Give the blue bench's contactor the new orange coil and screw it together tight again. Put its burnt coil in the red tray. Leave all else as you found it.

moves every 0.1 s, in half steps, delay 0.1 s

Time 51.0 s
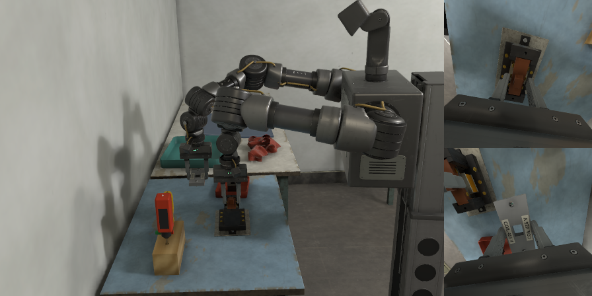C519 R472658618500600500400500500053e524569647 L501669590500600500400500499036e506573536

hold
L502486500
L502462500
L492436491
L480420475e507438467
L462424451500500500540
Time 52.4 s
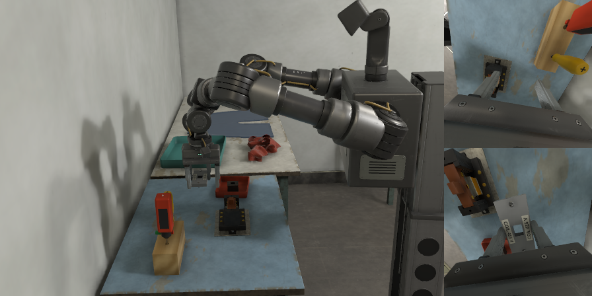C519 R475658615500600500400500500053e524568648 L479641562500600500400500500076e508553510

R581494424502500498500 L436454417
R581494424 L436454417
R581494424 L436454417
R569502436 L439458421
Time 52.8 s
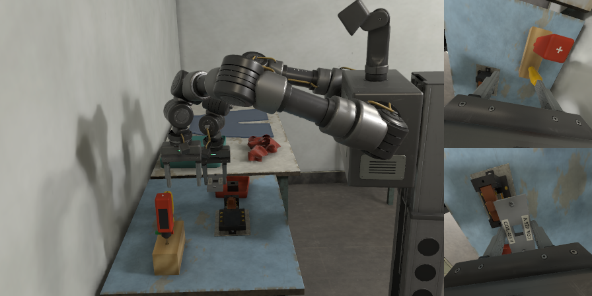C519 R490657601500600501400500500053e525566647 L466632546500600500400500500076e510549503

R553516451 L444464430
R532530473 L460482450
R514536488e496518488 L475504472
R504528497 L490516489
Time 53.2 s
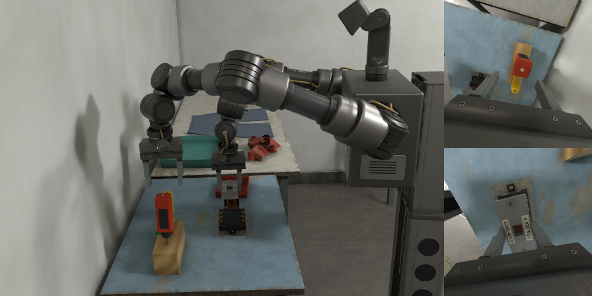C519 R501659590500600501400500501053e524568642 L456625532500600500400500500076e511547503

L497512496
R500504500
hold
hold
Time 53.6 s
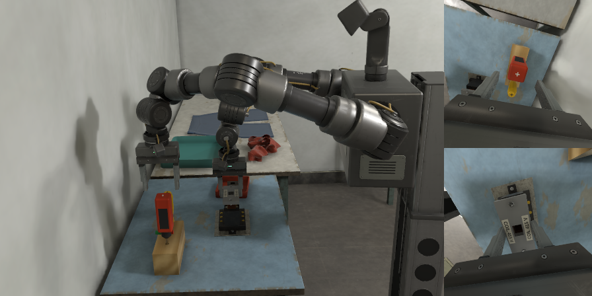C519 R501663590501600500400501500053e524570641 L454627530500600500400500500076e510549503

hold
R500508500500500502500 L500516498
R500516500 L501536496
R502520500 L501566496e490530485
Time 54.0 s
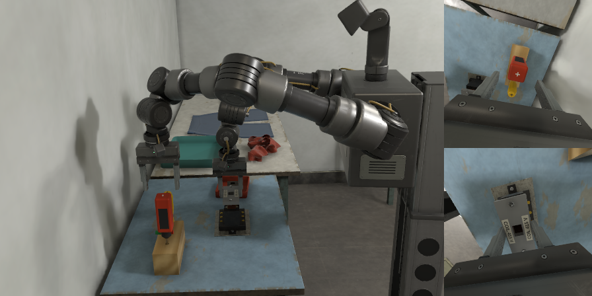C519 R501663590500600500400500500053e524570641 L454628530500600500400500500076e510549503

R502516498 L500584498
R502512498 L500584500
R500510500 L500570500
R500510502 L502550500
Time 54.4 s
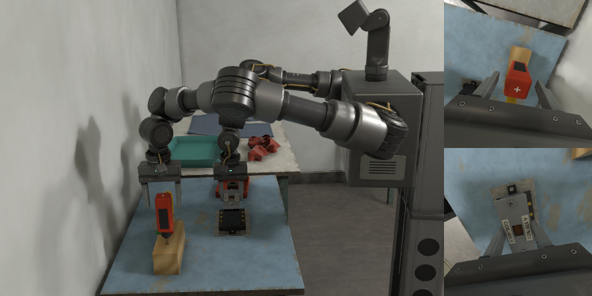C519 R502667590500600501400500500053e523573641 L454642530500600500400500500076e508557500

R500508502 L502534502500500500460
R498506502 L500518502500500500460
R500504502 L500508500500500500460
L500500500500500500460
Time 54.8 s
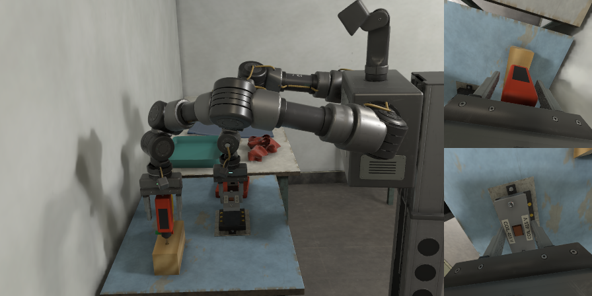C519 R502669590500600501400500500053e523574641 L455650530500600500400500499067e506562500

R500502500 L502498500500500500460
L500498500500500500460
L500498500500500500490
L500498500500500500490
L500498500500500500490
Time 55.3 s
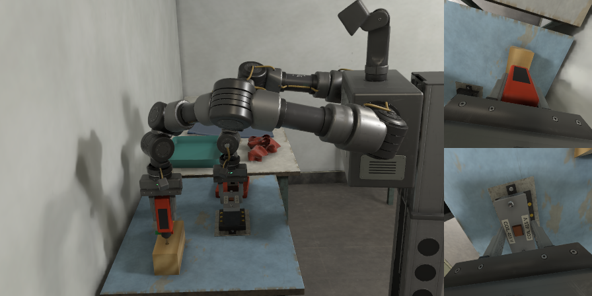C519 R501669590500600501400500500053e523574641 L455650529500600500400500499042e506562499

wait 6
L502496502
hold
hold
L500498500
hold
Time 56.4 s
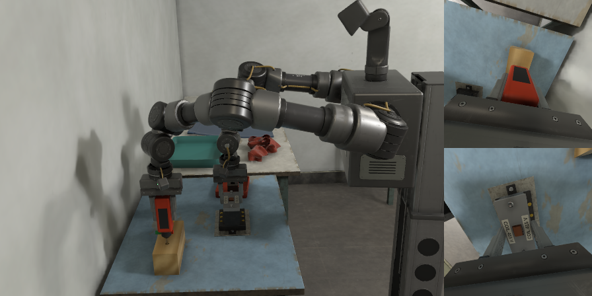C519 R501669590500600500400500500053e523574641 L455650530500600500400500499042e506562499

R500502502500500500515
hold
hold
hold
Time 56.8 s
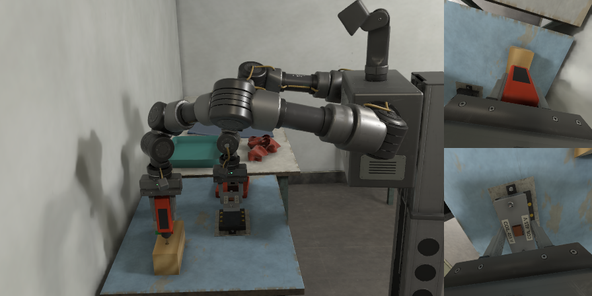C519 R501669590500600501400500500057e523574641 L455650529500600500400500499042e506562499

hold
hold
R502484500 L502490500
R500460500 L502480500
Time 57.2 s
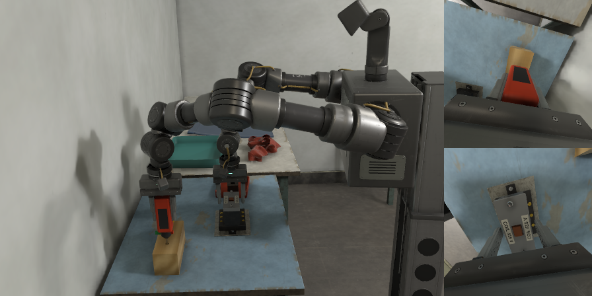C519 R501669590500600501400500500068e523574641 L454650530500600500400500499042e506562500

R500436500496500501500 L502458502
R502426502490500500500 L502432502
R503430506478500500512 L500408502
R502442510468500501500 L500398502
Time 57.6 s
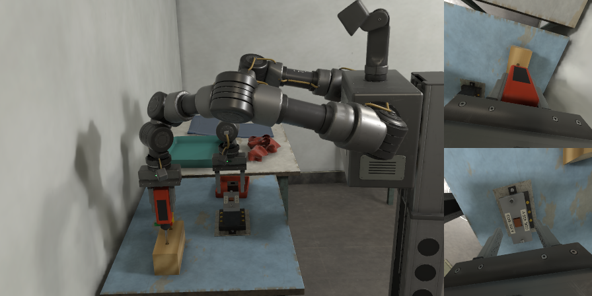C519 R501657590500600496400500500068e524568644 L454641529500600500400500499042e507558500

R502454512462500500500 L508404511
R502460510457500499500 L520420525502500500500e522448511
R502460510457500499500 L538444547504500499500e520460501
R502458510458500501500 L555470566506500501500e515472490
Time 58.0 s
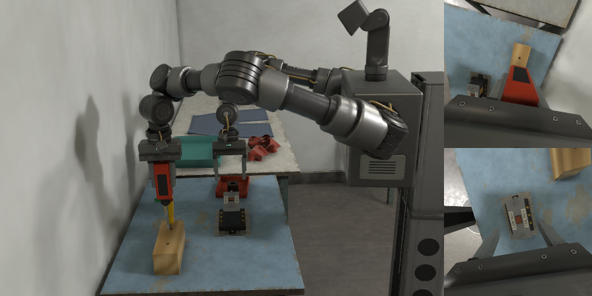C519 R501648592500596470400500501080e527567664 L457624533500600501400500499042e511547502

R502456510458500501500 L568488582508500501500e510484486
R502456510458500501500 L573496590510500500500e511480494
R500456512457500499500 L573498592510500498500e511482504
R500454512457498499500 L573496590510502498500e506488509
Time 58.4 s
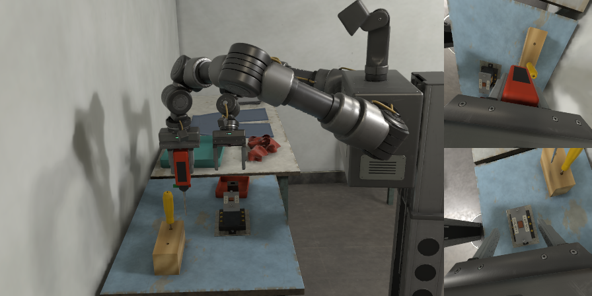C519 R502639594499583445400500501080e534573683 L470622548499600506400499499042e514543501

R500454512458500501500 L573496590510502498500e498498514
R502454510460500500500 L573496590510500498500e497500519
R502462510464500500500 L573498590508500499500e496502527
R501472508474500500500 L573496590508500501500e497500533
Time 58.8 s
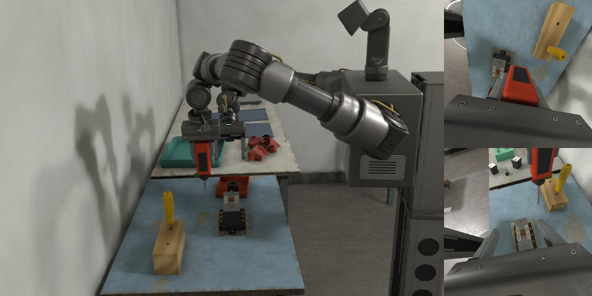C519 R502631596500565424400500500080e541581697 L484622566500599512400500500042e514541503

R501484506484500501500 L570496586508500501500e498502537
L568496584510500498500e498502539
L558498572508502499500e498502537
R500498498 L542498550506502499500e499500529
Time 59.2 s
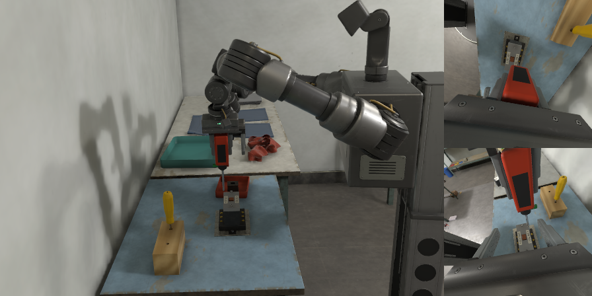C519 R502628597499557418400500500080e545586702 L497621583500599517400500500042e514542510

L525498528
hold
hold
L500496500
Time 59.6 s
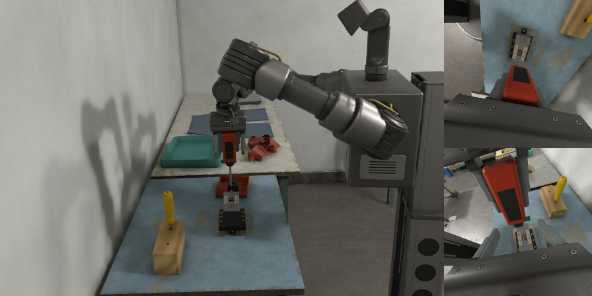C519 R501627597499557418400500500080e545585702 L502621588500598519400500501042e513542515

hold
R502502498
R502508488
R502516473
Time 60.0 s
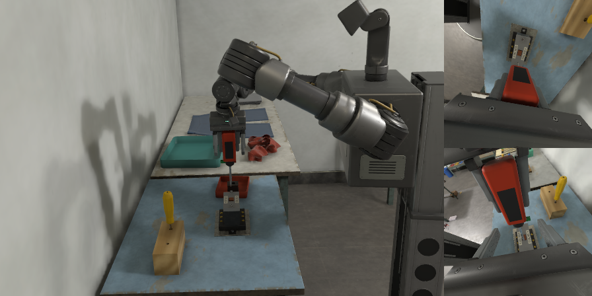C519 R502628597499557418400500500080e545586702 L502621588500598519400500501042e513542515

R500524462 L500498498
R502528459
R511522470
R522510486
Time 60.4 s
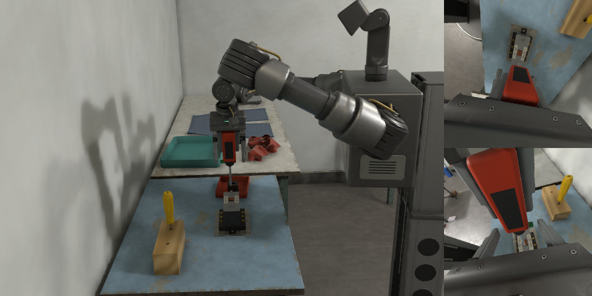C519 R502633590500557418400500500080e541588698 L501621588500598519400500501042e513542515

R528500496
R528498500
R520498499
R509498503
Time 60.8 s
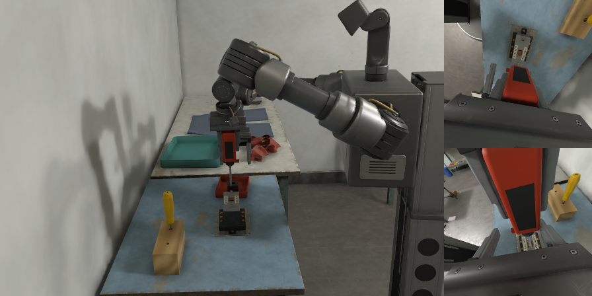C519 R506633589499557418400500501080e542590698 L502621588500598519400500501042e513542515

R498490514
R491478530 L498498498500498502500
R486466549
R487462559500500500530
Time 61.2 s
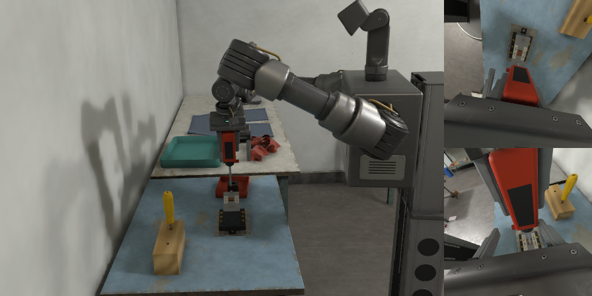C519 R505630592500557418400500500080e543589700 L501621588500598519400500500042e513542515

R491468568
R496478576 L500498502
R500486589 L501500516494500499500
R501486597e552484548 L501502534486500500500
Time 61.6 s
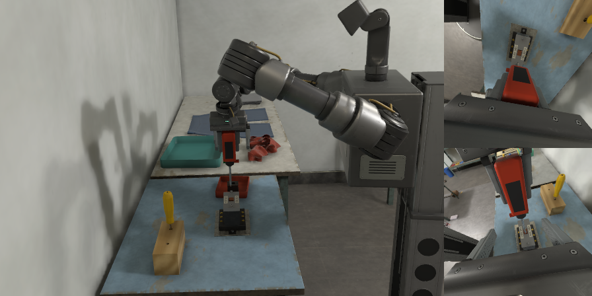C519 R504625606500557418400500500103e549585707 L501621588500598519400500500042e513542515

R501488585e544482537 L502506561476500500500
R502492561 L502508577470500501500
R501498530 L501512567476500502500
L500514540484500503500
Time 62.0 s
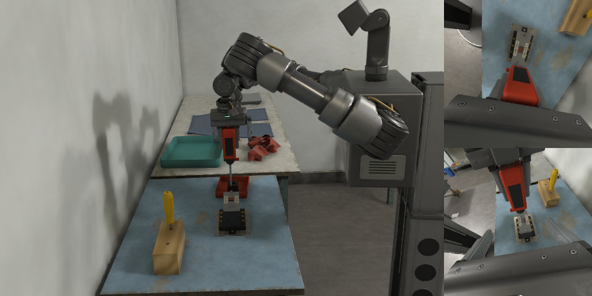C519 R504623621500557418400500500110e558582715 L502623600501600502400501500042e517540535

L498510512
hold
hold
R502498500
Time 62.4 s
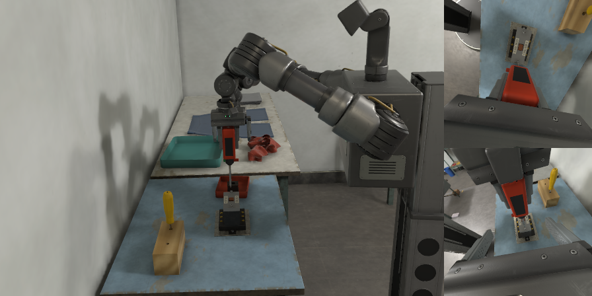C519 R504623621500557418400500500110e559582715 L501625603500600498400500500042e521542547

hold
hold
hold
L501500496
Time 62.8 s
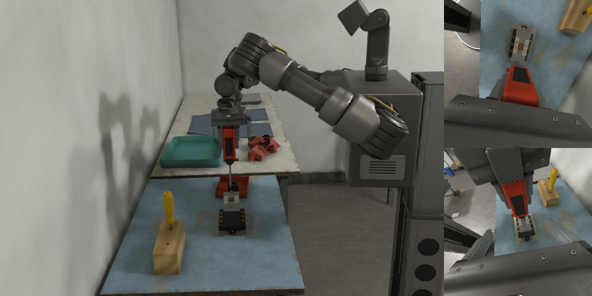C519 R504623621500557418400500500110e559582715 L501625604500600498400500500042e521542546

hold
hold
hold
hold
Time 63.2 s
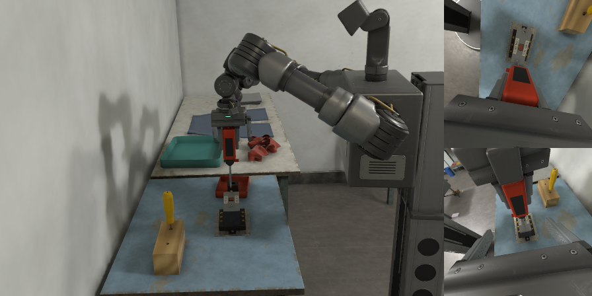C519 R504623621500557418400500500110e559582715 L501625603500600498400500500042e521542546

hold
L500508500
L500518500
L502524500
L502522500
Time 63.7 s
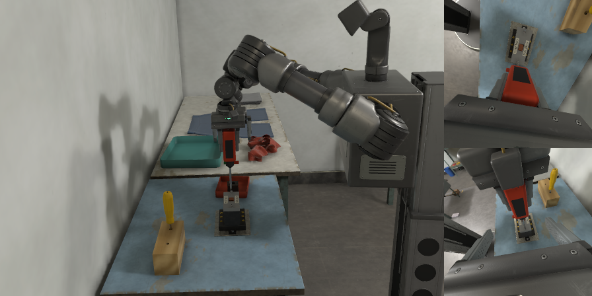C519 R504623621500557418400500500110e559582715 L501628603500600498400500500042e520543546

L500514500
hold
hold
L498510500500500498500
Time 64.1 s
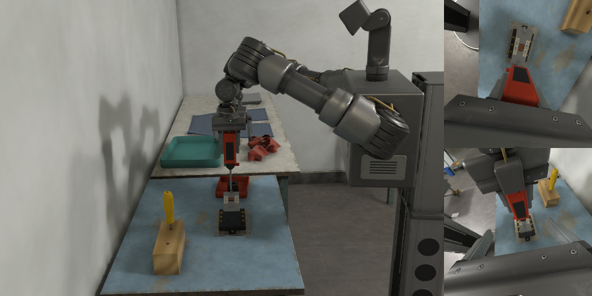C519 R505623621499557418400500500110e559582715 L502629603499600498400499500042e519544546

hold
hold
hold
hold
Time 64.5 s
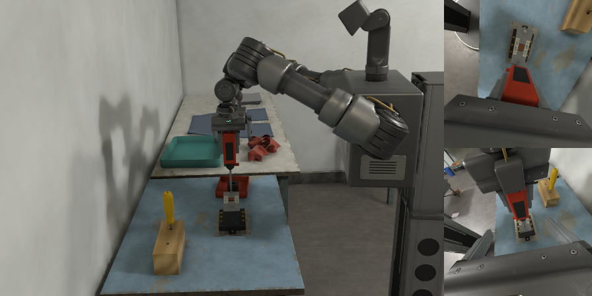C519 R504623621500557418400500500110e559582715 L502629603500600498400500500042e519544547

hold
hold
hold
hold
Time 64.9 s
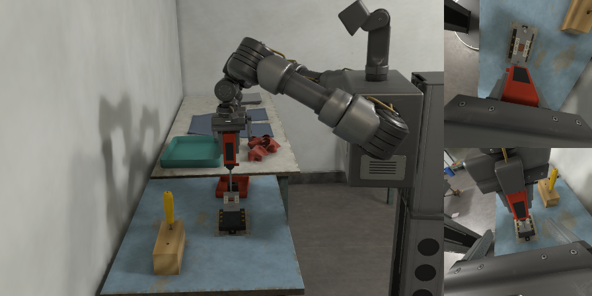C519 R504623621500557418400500500110e559582715 L502629603500600498400500500042e519545547

hold
hold
hold
hold
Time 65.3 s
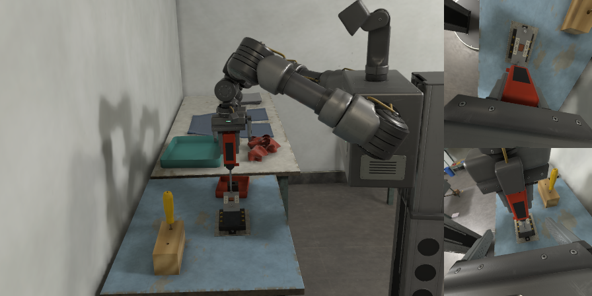C519 R504623621500557418400500500110e559582715 L502629603500600498400500500042e519545547

hold
hold
hold
hold
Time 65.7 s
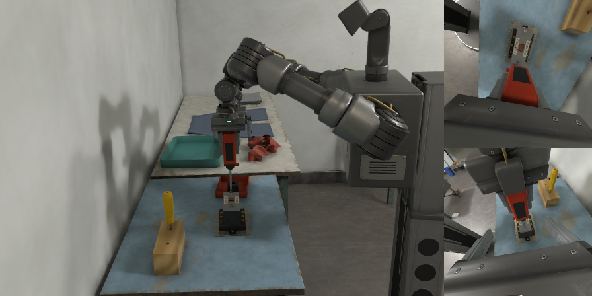C519 R504623621500557418400500500110e559582715 L502629603500600498400500500042e519545547

L500508500
hold
hold
L500508500
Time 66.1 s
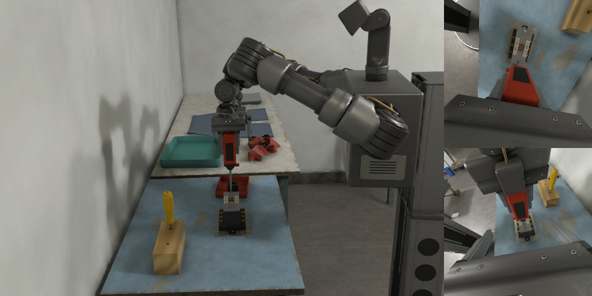C519 R504623621500557418400500500110e559582715 L502629603500600498400500500042e519545547

hold
hold
hold
hold
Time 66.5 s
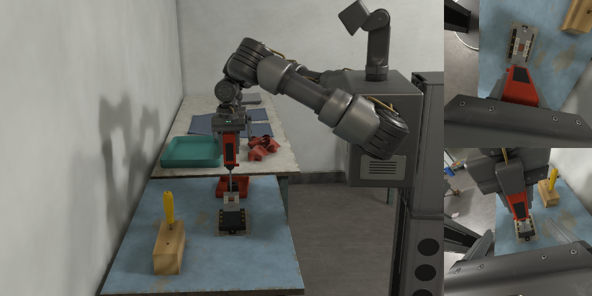C519 R504623621500557418400500500110e559582715 L502630603500600498400500500042e519545547

hold
hold
hold
hold
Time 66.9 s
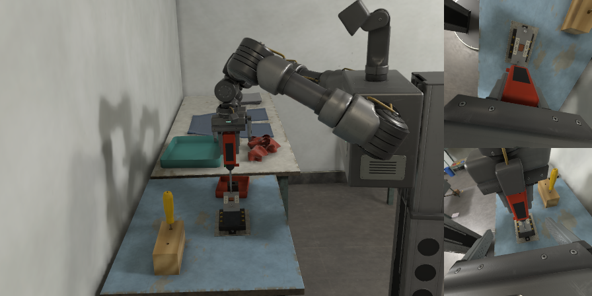C519 R504623621500557418400500500110e559582715 L502630603500600498400500500042e519545547

L500508500
hold
hold
hold
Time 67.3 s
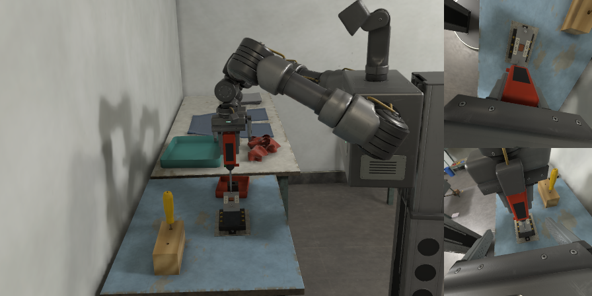C519 R504623621500557418400500500110e559582715 L502630603500600498400500500042e519545547

hold
hold
hold
hold
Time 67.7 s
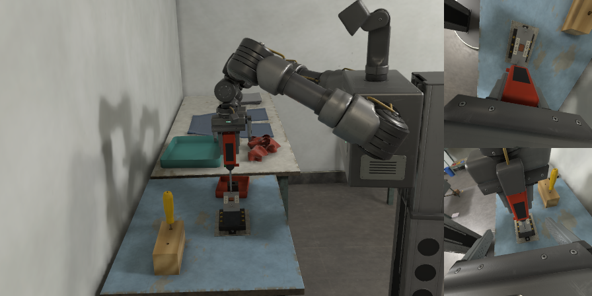C519 R504623621500557418400500500110e559582715 L501630603500600498400500498042e519545546

hold
hold
hold
hold
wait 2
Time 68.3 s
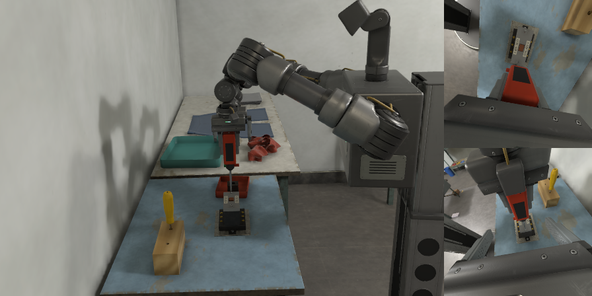C519 R504623621500557418400500500110e559582715 L501630603500600498400500499042e519545547

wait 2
L500490500
L499472496
L501460480
L501456457e503464457
L504476426e490472427
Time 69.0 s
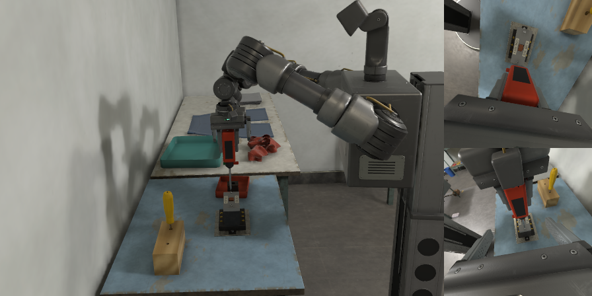C519 R504623622500557418400500500110e559582715 L501626602500600498400500500042e520543545

L501488403e483480406
L498496397e482486400
L499500407e488492411
L502506437
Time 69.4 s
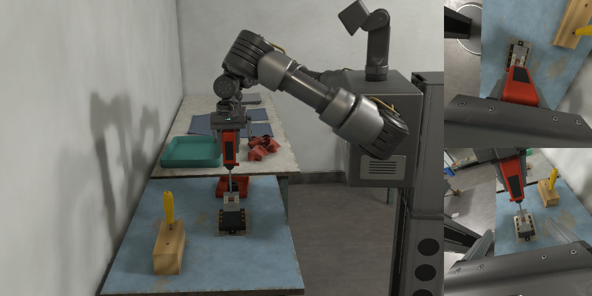C519 R504623621500557418400500500110e559582715 L501623586500600498400500500042e517538528

L503512465
L502518488
L500524498
L500526500
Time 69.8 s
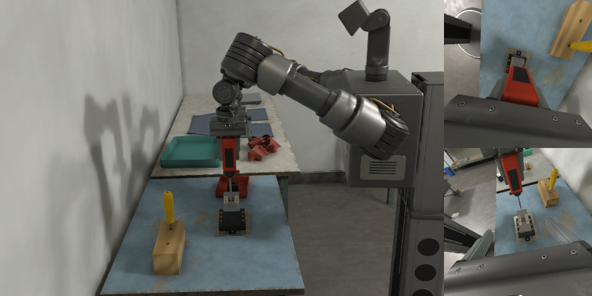C519 R504623621500557418400500500110e559582715 L501626577500600498400500500042e515539520

L500524500
L502514500
hold
hold
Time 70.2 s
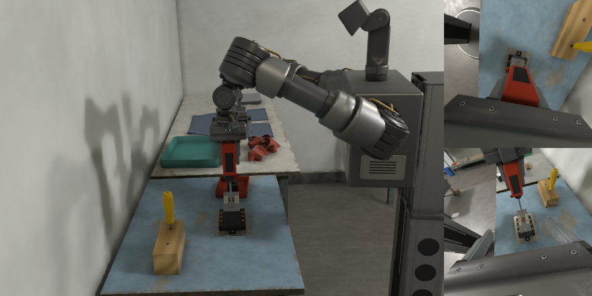C519 R504623621500557418400500500110e559582715 L502629577500600498400500500042e514541520

hold
hold
hold
hold
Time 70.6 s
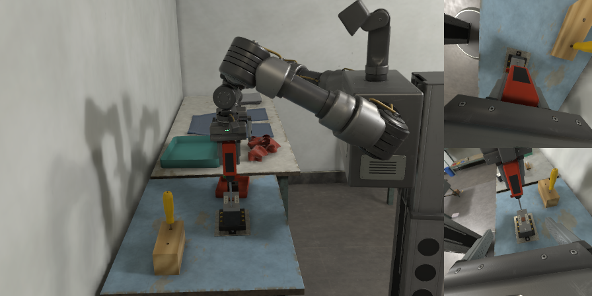C519 R504623621500557418400500500110e559582715 L501629577500600498400500500042e514541520

hold
hold
hold
hold
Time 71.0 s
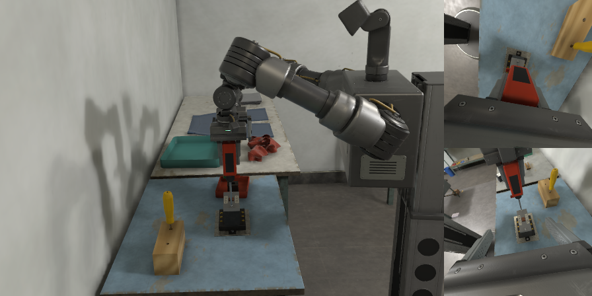C519 R504623621500557418400500500110e559582715 L502629577500600498400500500042e514542520

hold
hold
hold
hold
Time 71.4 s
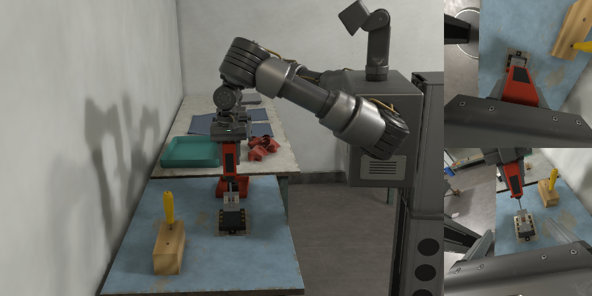C519 R504623621500557418400500500110e559582715 L502629577500600498400500500042e514542520

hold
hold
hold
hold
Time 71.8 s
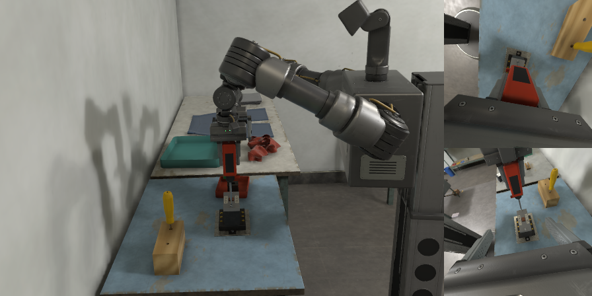C519 R504623621500557418400500500110e559582715 L502629577500600498400500500042e514542520

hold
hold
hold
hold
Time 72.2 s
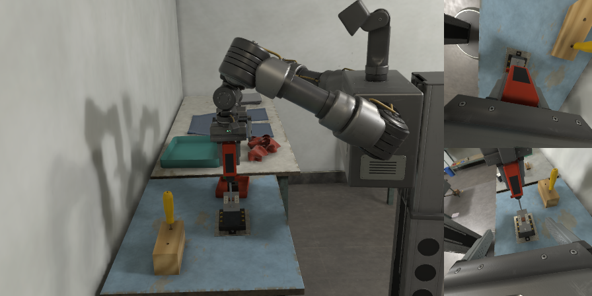C519 R504623621500557418400500500110e559582715 L502629577500600498400500500042e514542520

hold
L500508500
hold
hold
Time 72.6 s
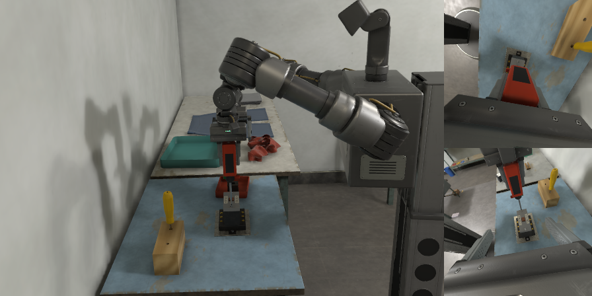C519 R504623621500557418400500500110e559582715 L501629577500600498400500500042e514542520

hold
L500508500
hold
hold
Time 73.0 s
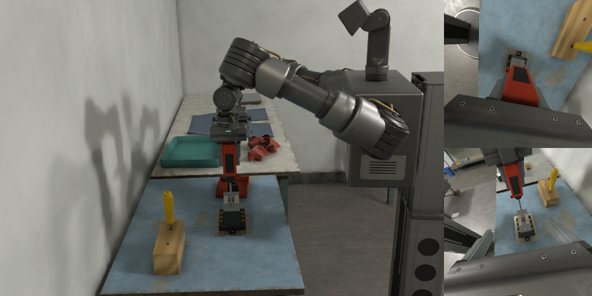C519 R504623621500557418400500500110e559582715 L502629577500600498400500500042e514542520

hold
hold
hold
hold
